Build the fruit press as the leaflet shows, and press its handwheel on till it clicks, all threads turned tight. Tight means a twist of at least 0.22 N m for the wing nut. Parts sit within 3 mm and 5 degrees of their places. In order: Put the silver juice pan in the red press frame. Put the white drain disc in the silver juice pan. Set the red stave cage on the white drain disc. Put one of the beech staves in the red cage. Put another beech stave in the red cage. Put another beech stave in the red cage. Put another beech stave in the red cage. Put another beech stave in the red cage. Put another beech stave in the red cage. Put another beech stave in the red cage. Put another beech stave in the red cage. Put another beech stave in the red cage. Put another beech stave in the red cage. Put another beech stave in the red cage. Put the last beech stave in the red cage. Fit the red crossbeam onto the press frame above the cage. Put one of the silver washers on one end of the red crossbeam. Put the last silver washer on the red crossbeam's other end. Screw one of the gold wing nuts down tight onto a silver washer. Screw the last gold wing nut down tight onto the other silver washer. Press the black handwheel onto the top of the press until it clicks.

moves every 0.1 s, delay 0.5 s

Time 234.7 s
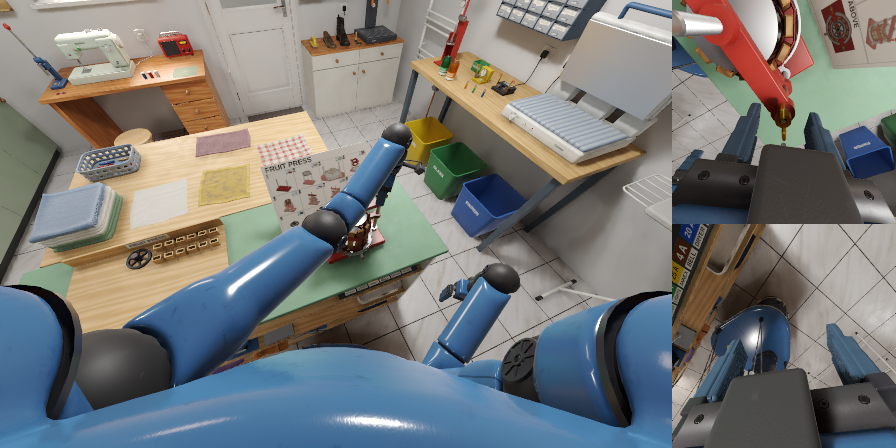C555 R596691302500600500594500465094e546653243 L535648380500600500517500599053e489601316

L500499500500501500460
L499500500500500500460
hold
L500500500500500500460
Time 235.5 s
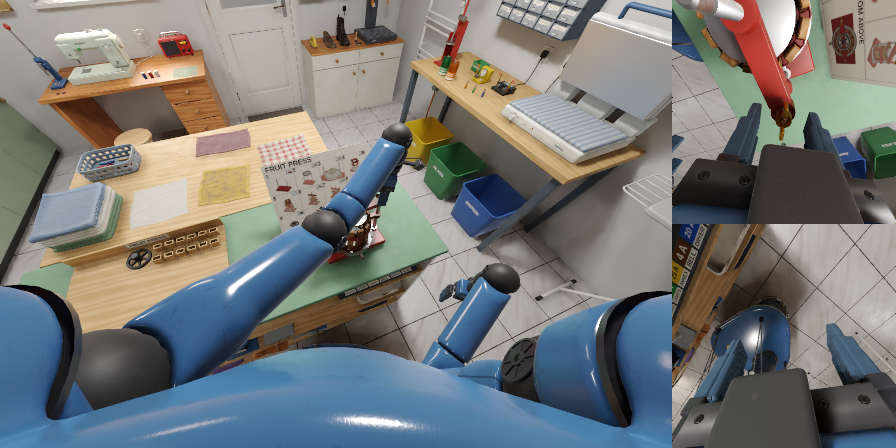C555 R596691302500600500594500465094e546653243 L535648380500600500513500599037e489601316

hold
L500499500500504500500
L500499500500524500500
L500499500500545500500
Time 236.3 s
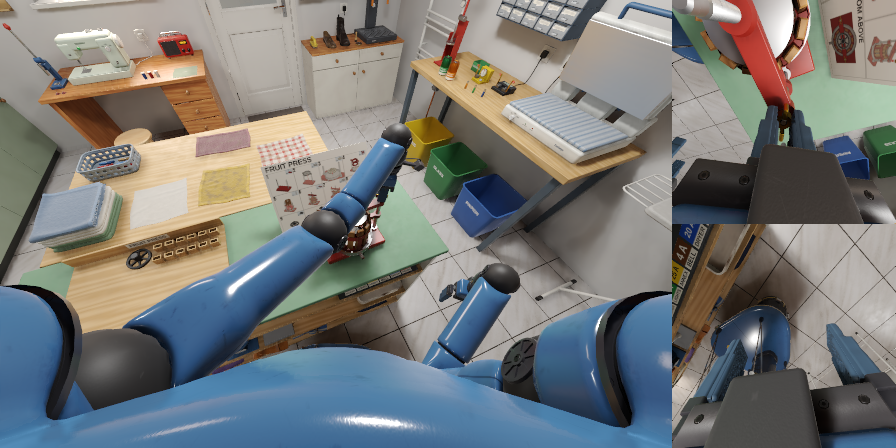C555 R596691302500600500594500465094e546653243 L535648380500600500520500598017e489601316

L500499500500557500500
L500499500500557500500
L500499500500556500500
L500499500500556500500
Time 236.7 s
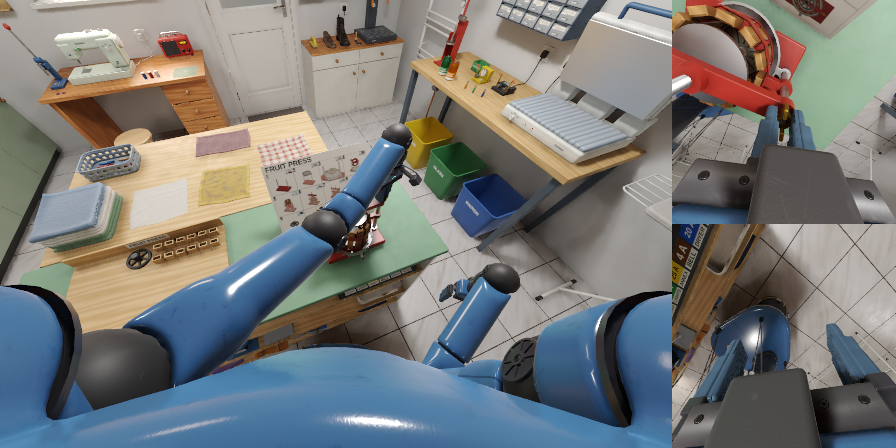C555 R596691302500600500594500465094e546653243 L535648380500600500590500543017e489601316

L500499500500557500500
L500499500500557500500
L500499500500556500500
L500499500500556500500
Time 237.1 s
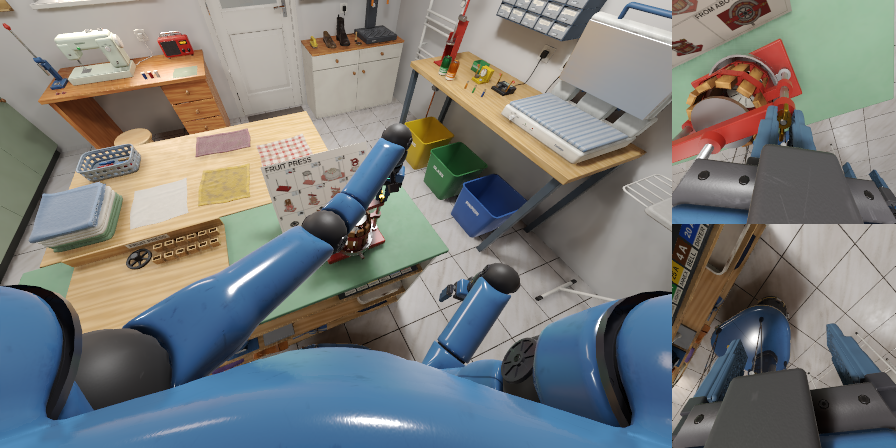C555 R596691302500600500594500465094e546653243 L535648380500600500592500460017e489601316

L500499500500557500500
L500499500500557500500
L500499500500557500500
L500499500500557500500
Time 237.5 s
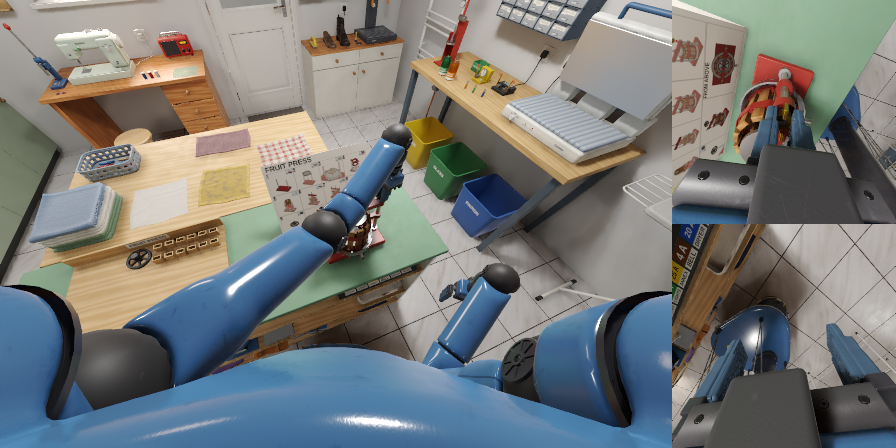C555 R596691302500600500594500465094e546653243 L535649380500600500530500405017e489602316

L500499500500557500500
L500499500500556500500
L500499500500556500500
L500499500500553500536
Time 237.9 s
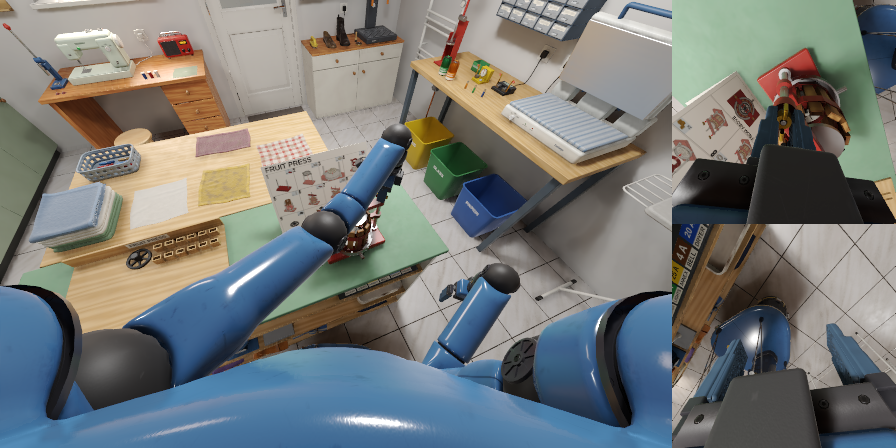C555 R596691302500600500594500465094e546653243 L535649380500600500447500415017e489602316

L500499500500533500500
L500499500500512500500
hold
hold
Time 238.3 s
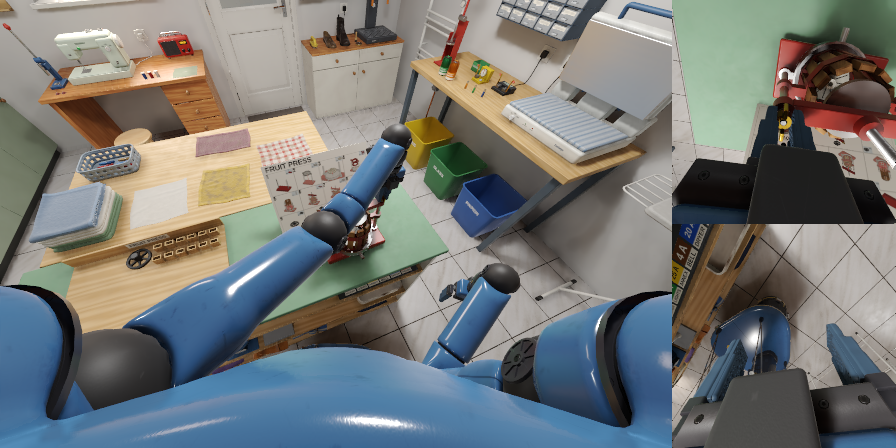C555 R596691302500600500594500465094e546653243 L535649380500600500401500484017e489602316

hold
hold
hold
L500500499500496500500
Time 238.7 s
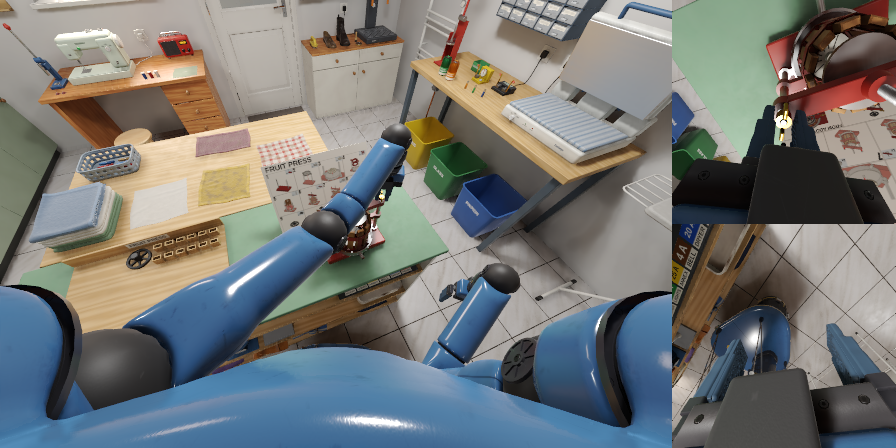C555 R596691302500600500594500465094e546653243 L535648380500600500401500514037e489601316

L500500499500476500500
L500500500500455500500
L500499500500445500500
L499499500500444500500
L499500500500443500500
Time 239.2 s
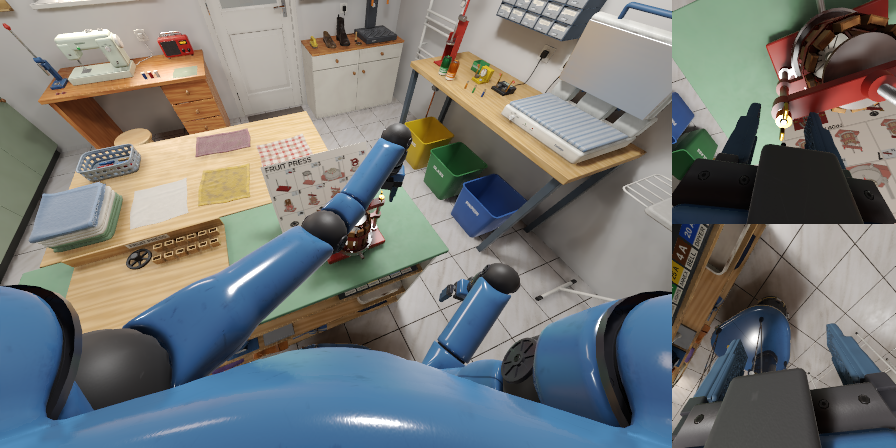C555 R596691302500600500594500465094e546653243 L535648380500600500401500513053e489602316

L500500500500443500500
L500500500500443500500
L500499500500444500500
L500499499500444500500
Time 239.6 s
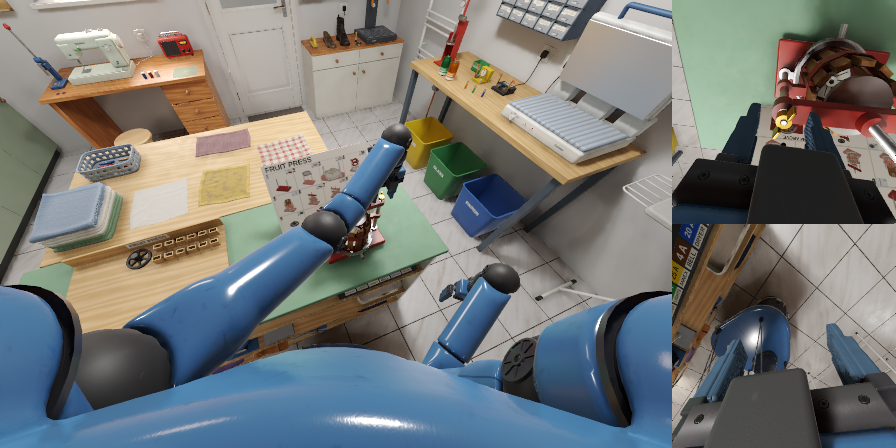C555 R596691302500600500594500465094e546653243 L535648380500600500414500449053e489602316

L500500499500444500500
L500500500499443500500
L500500500499443500500
L500499500500444500500
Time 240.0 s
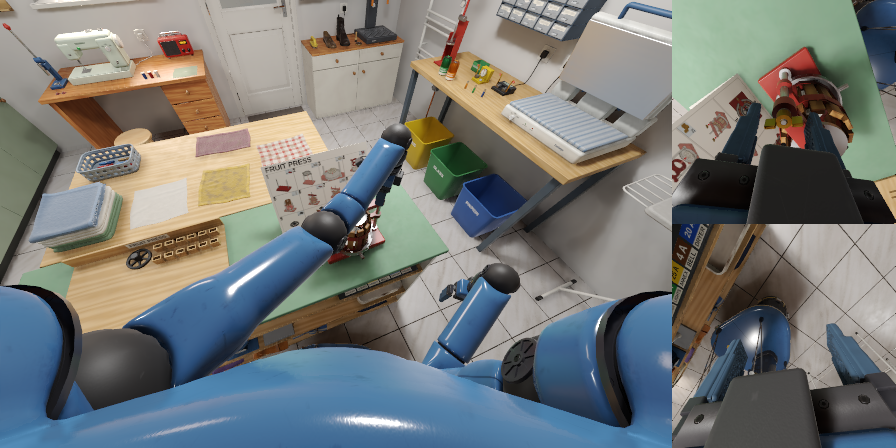C555 R596691302500600500594500465094e546653243 L535648380500600500473500404053e489602316

L500500500500444500500
L500500500500443500500
L499499500500443500500
L500499499500443500500
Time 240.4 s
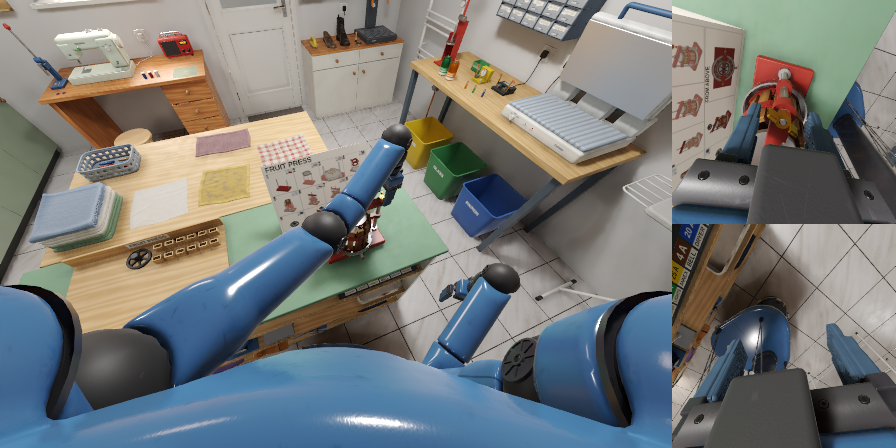C555 R596691302500600500594500465094e546653243 L535648380500600500563500422053e489601316

L500500499500444500500
L500500500500444500500
L500500500500444500500
L500499500500443500500
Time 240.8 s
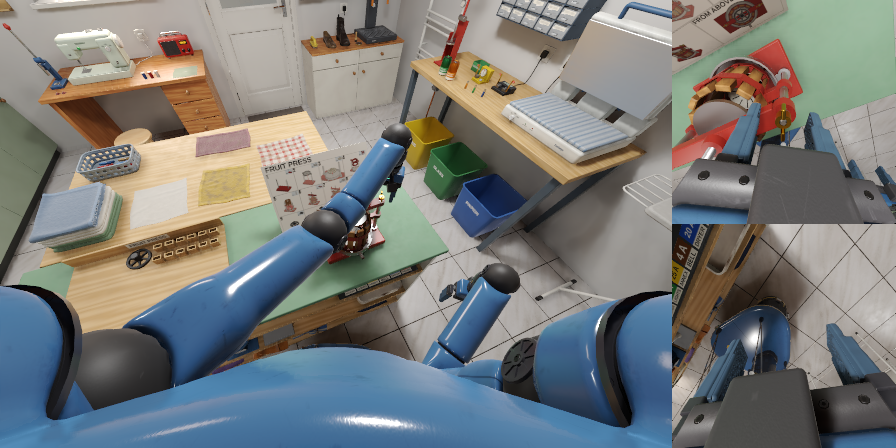C555 R596691302500600500594500465094e546653243 L535649380500600500600500497053e489601316

L500499500500447500500
L500500500500468500500
L500500500500488500500
hold
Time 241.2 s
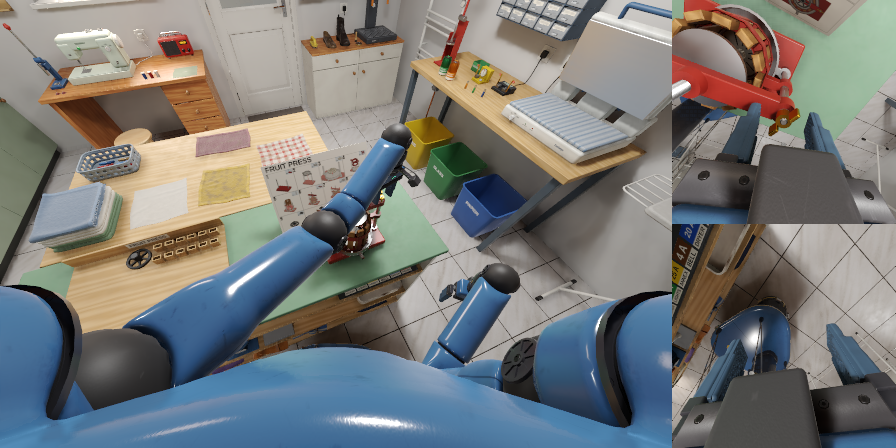C555 R596691302500600500594500465094e546653243 L535649380500600500576500566053e489601316

hold
L499500499500501500460
L499500499500501500460
L500500500500500500460
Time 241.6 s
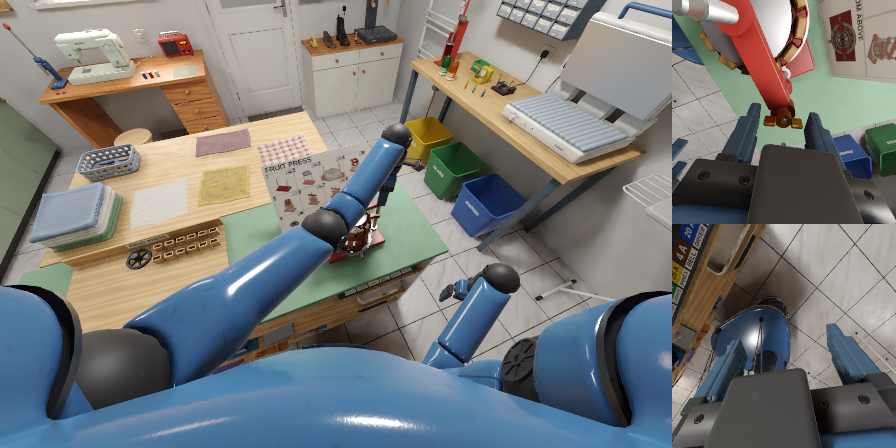C555 R596691302500600500594500465094e546653243 L535649380500600500514500599053e489601316

L500499500500500500460
L500499500500500500490
L500499500500500500490
L500499500500504500490
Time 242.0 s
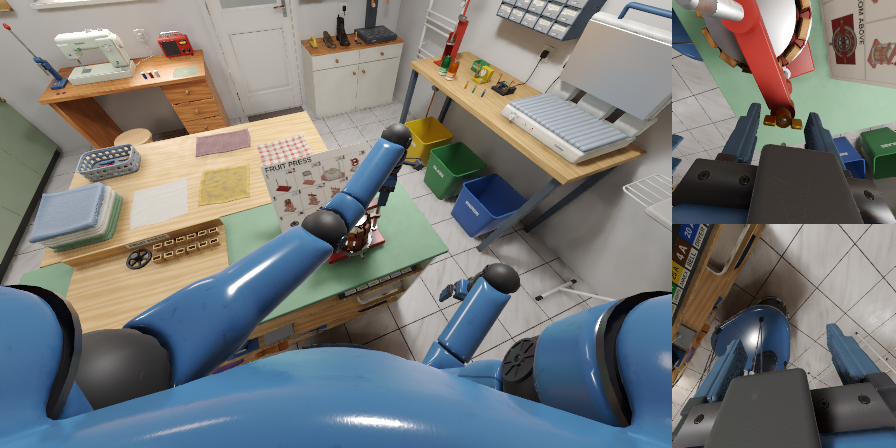C555 R596691302500600500594500465094e546653243 L535649380500600500513500599053e489602316

L500499500500524500500
L500499500501545500500
L500499500501555500500
L500499499500556500500
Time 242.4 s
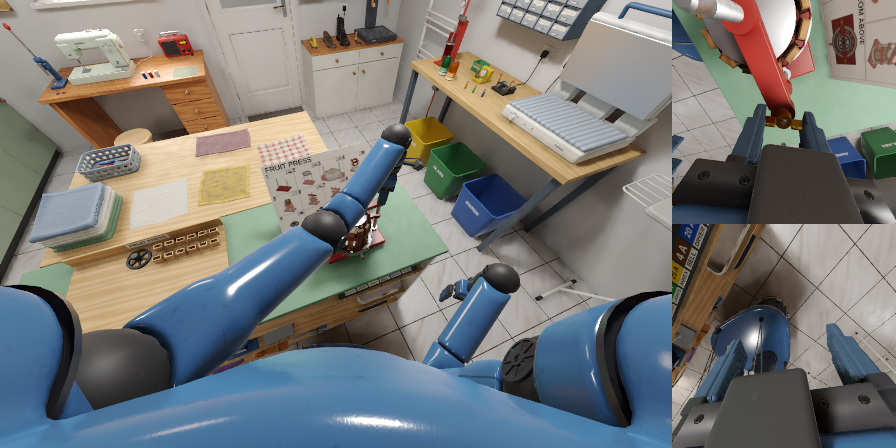C555 R596691302500600500594500465094e546653243 L535649380500600500513500599041e489602316

L500499499500557500500
L500499499500557500500
L500499499500557500500
L500499499500556500500
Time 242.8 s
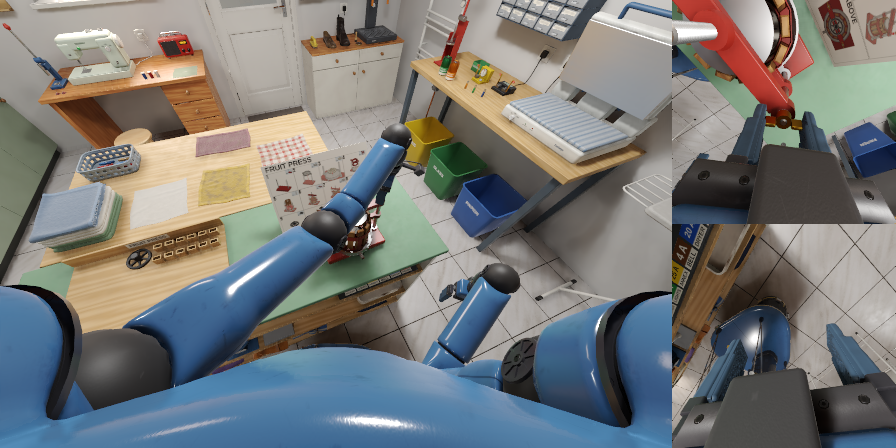C555 R596691302500600500594500465094e546653243 L535649380500600500556500583041e489602316

L500499499500557500500
L500499499500557500500
L500499499500557500500
L499499499500556500500
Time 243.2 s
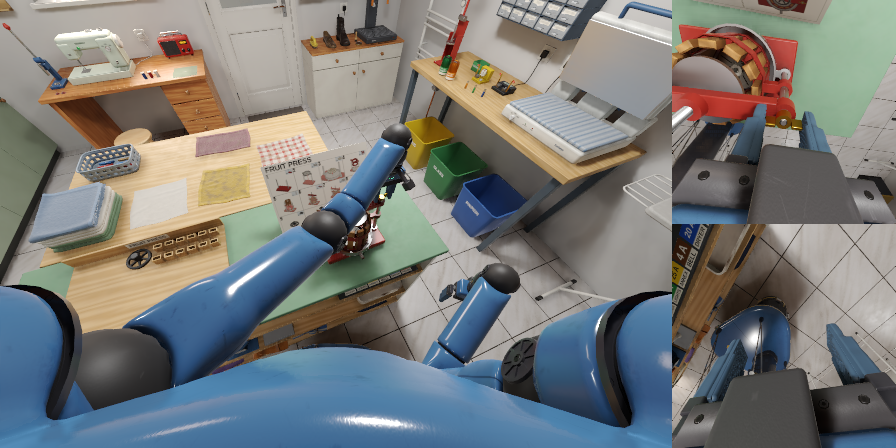C555 R596691302500600500594500465094e546653243 L535649380500600500599500512041e489602315

L499499499500557500500
L499499499500557500500
L499499499500556500500
L499499500500556500500
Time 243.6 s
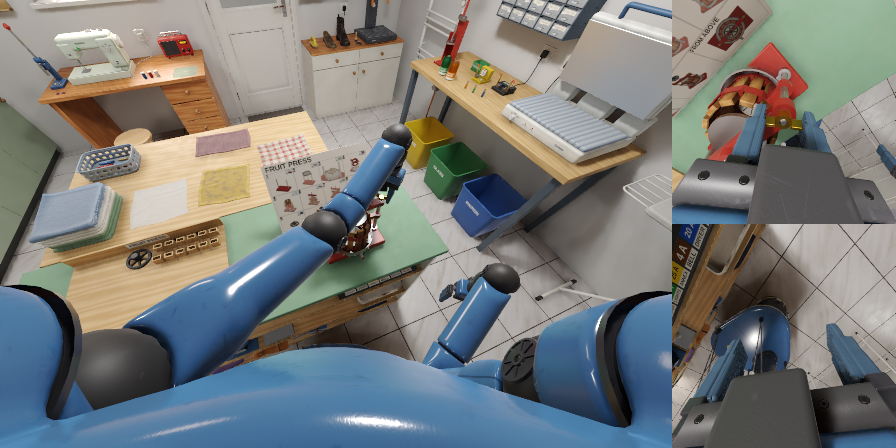C555 R596691302500600500594500465094e546653243 L535649380500600500574500433041e489602315

L499499500500557500500
L499499500500557500500
L499499500500557500500
L500499500500557500500
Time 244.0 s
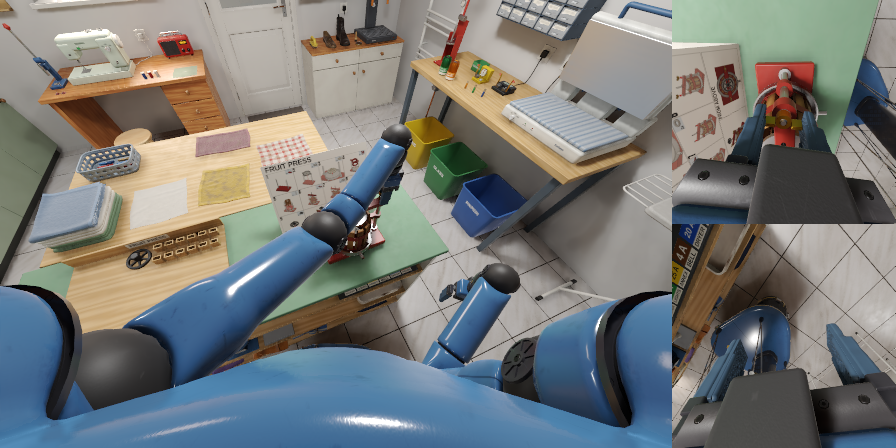C555 R596691302500600500594500465094e545653243 L535649380500600500498500400041e489602315

L500499500500556500500
L500499500500553500512
L499499500500533500500
L500499500500512500500
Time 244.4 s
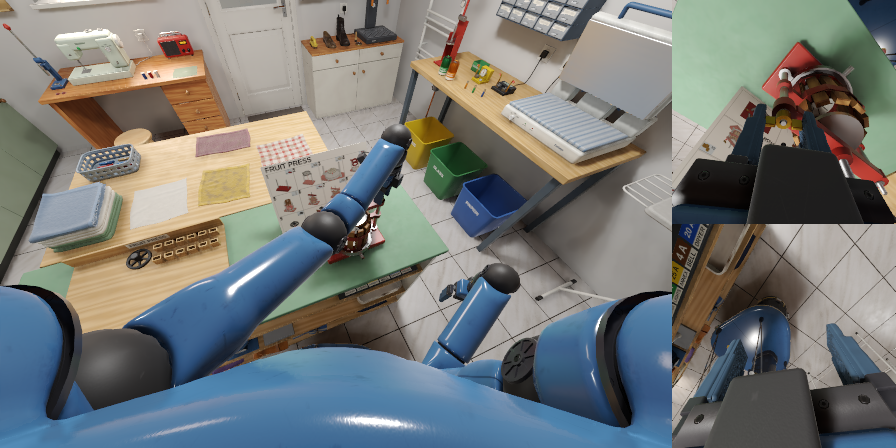C555 R596691302500600500594500465094e545653243 L535649380500600500423500436041e489602316

hold
hold
hold
L499500500500495500500
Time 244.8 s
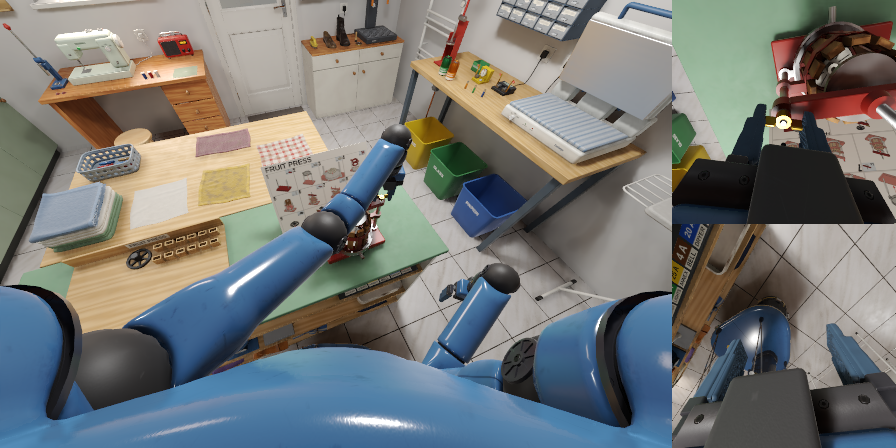C555 R596691302500600500594500465094e546653243 L535649380500600500400500509041e489602316

L500500499500476500500
L500500499500455500500
L500500500500446500500
L500500500500444500500
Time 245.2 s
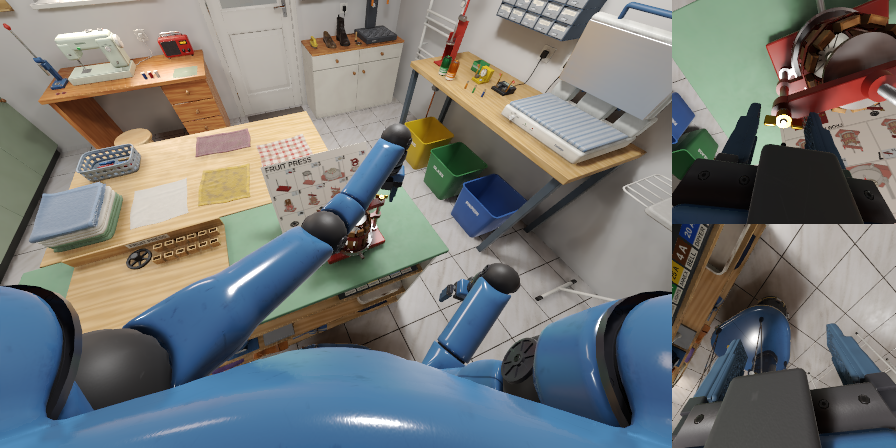C555 R596691302500600500594500465094e546653243 L535649380500600500401500514053e489602316

L500500500500443500500
L500500500500443500500
L500499500500444500500
L500499499500444500500
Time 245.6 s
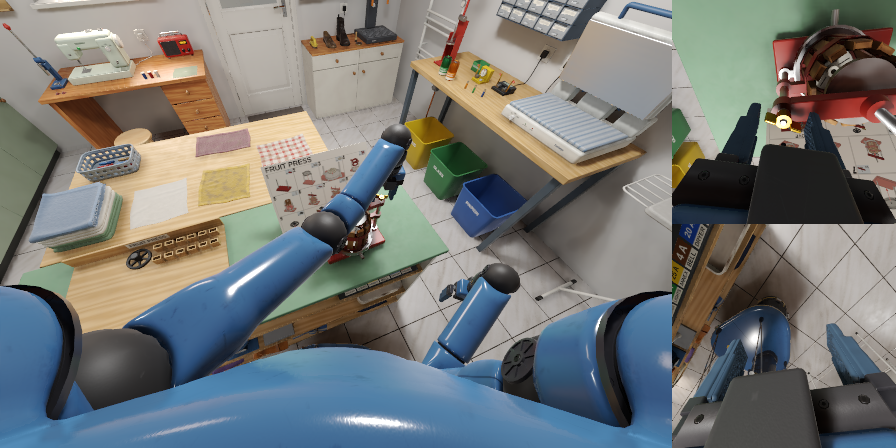C555 R596691302500600500594500465094e546653243 L535649380500600500405500468053e489602315

L500500499500444500500
L499500500500443500500
L499499500500443499500
L500499500500443499500
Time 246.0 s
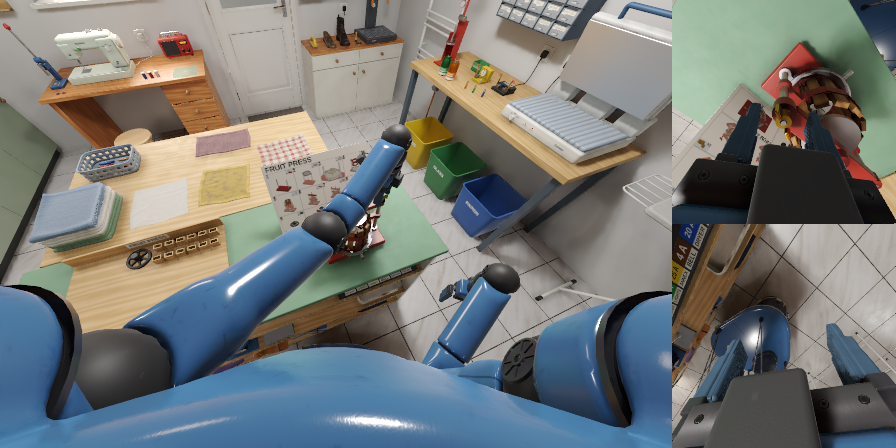C555 R596691302500600500594500465094e546653243 L535649380500600500462500407053e489602315

L500500500499444500500
L500500500499444500500
L500500500500444500500
L500500499500444500500
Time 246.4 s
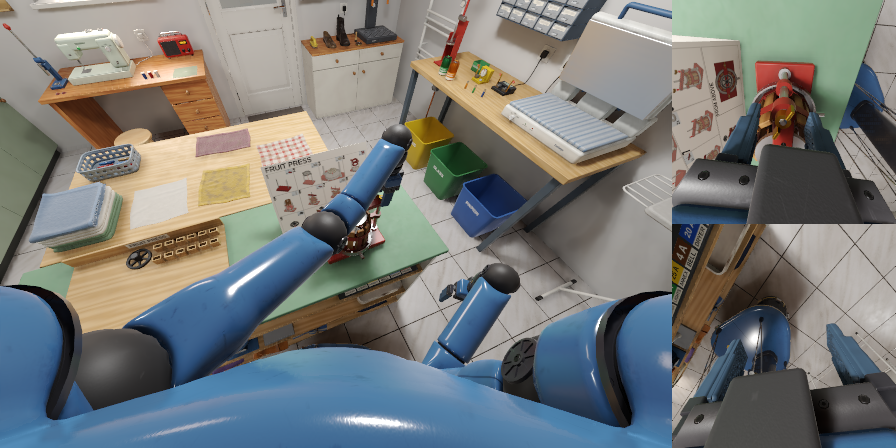C555 R596691302500600500594500465094e546653243 L535649380500600500545500411053e489602315

L500499499500443500500
L500499500500443500500
L500500500500444500500
L500500500500444500500
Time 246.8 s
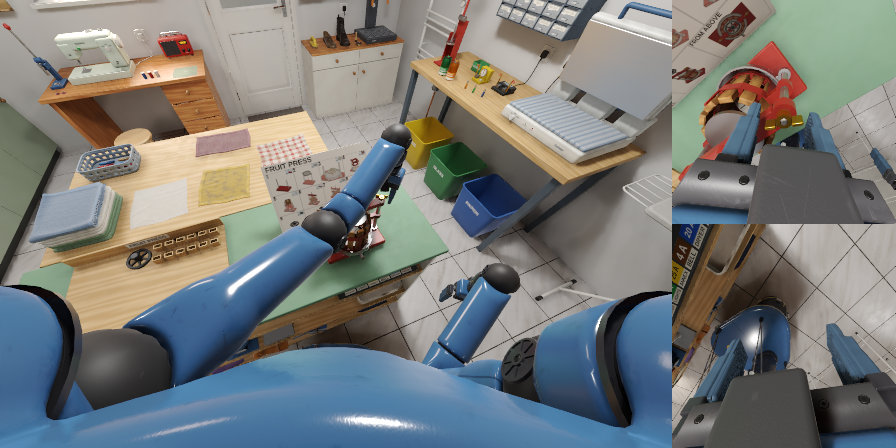C555 R596691302500600500594500465094e546653243 L535649380500600500597500475053e489602316

L500500500500443500500
L500499500500447500500
L500499500500467500500
hold
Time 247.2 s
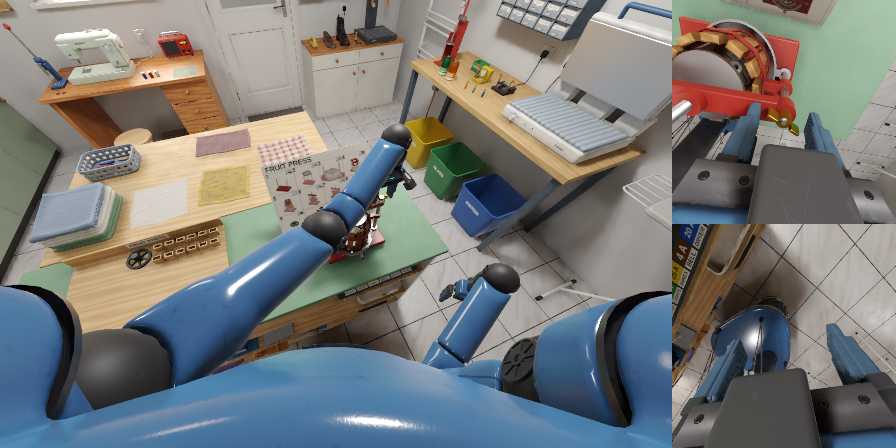C555 R596691302500600500594500465094e546653243 L535649380500600500582500557053e489602316

hold
hold
L499500499500500500460
L499500499500500500460
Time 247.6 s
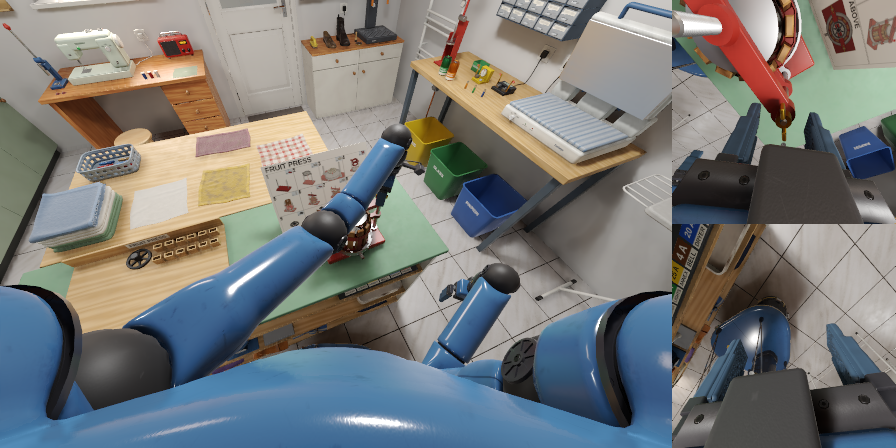C555 R596691302500600500594500465094e546653243 L535649380500600500517500598053e489601316

L500500500500500500460
hold
hold
L500500500500500500460
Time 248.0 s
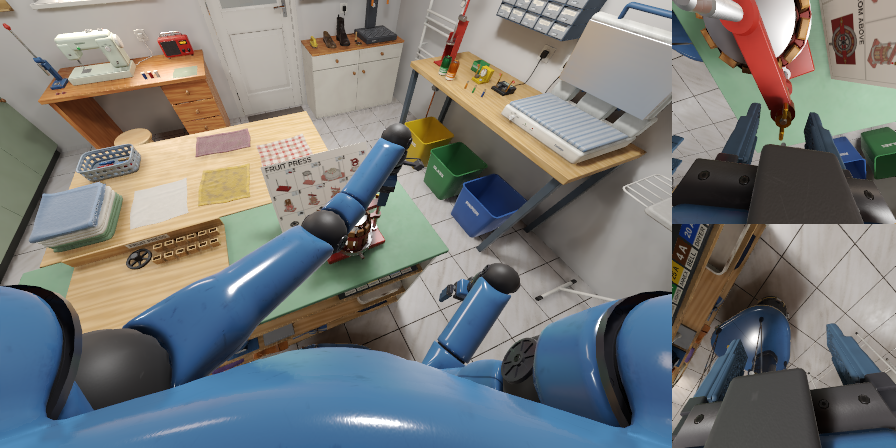C555 R596691302500600500594500465094e546653243 L535649380500600500513500599053e489602316

hold
hold
hold
hold
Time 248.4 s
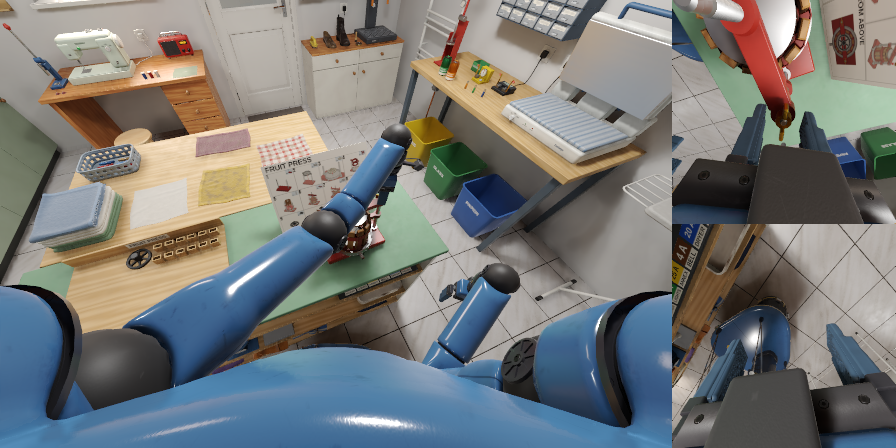C555 R596691302500600500594500465094e546653243 L535649380500600500513500599027e489601316

L500499500500513500500
L500500500501536500500
L500500500501551500500
L500500500500555500500
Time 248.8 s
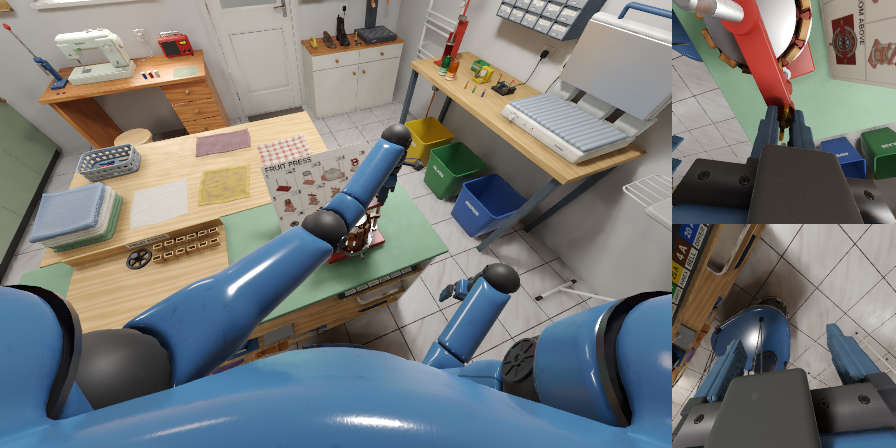C555 R596691302500600500594500465094e546653243 L535649380500600500513500599017e489601316

L500500500500556500500
L500500500500557500500
L500500499500557500500
L500500499500557500500
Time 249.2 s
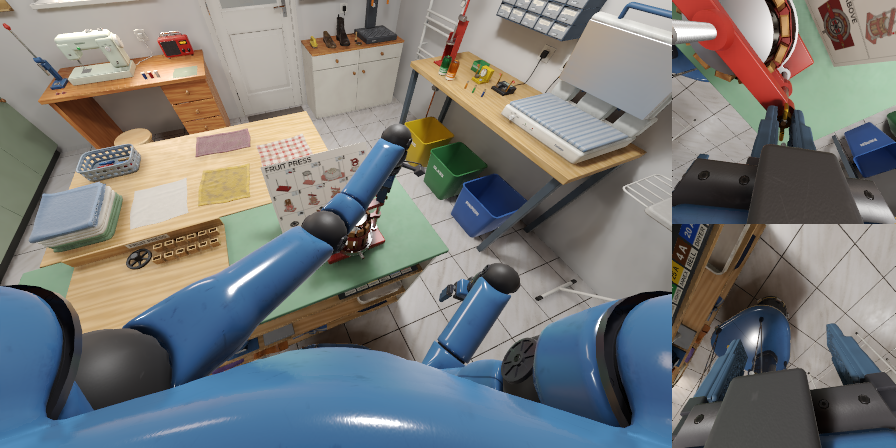C555 R596691302500600500594500465094e546653243 L535649380500600500547500588017e489602316

L500500499500557500500
L499500500500556500500
L499500500500556500500
L500500500500557500500
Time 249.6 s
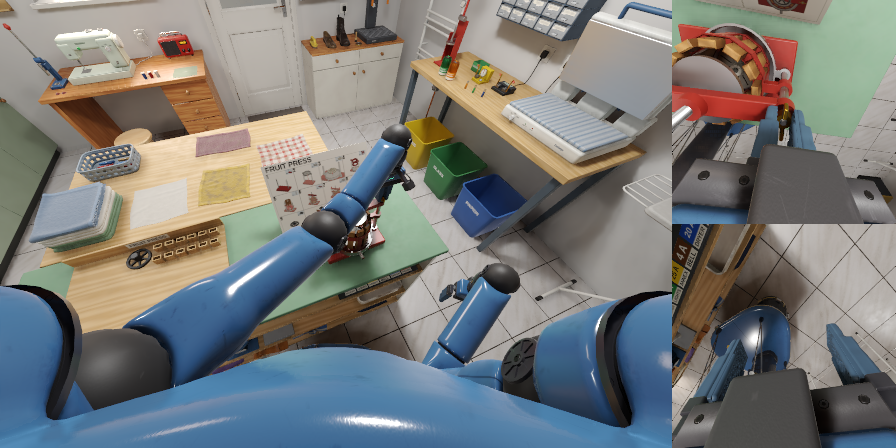C555 R596691302500600500594500465094e546653243 L535649380500600500599500513017e489602316

L500500500500557500500
L500500499500557500500
L499500500500557500500
L499500500500557500500
